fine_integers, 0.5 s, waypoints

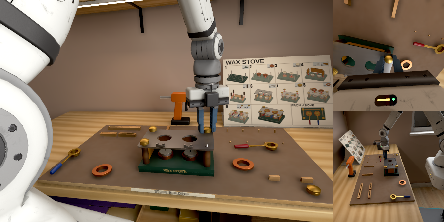R 530 -127 101, 0 0 -100, 45 -89 0, 24. Base. Camera -13 -204 329, 90 33 -30, 32 -94 -6
53046,-12738,10107,-30546,-7210,38,2406,0,0,0

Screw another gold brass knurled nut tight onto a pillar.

53052,-12710,10069,-29590,10563,25,0,-8,0,1
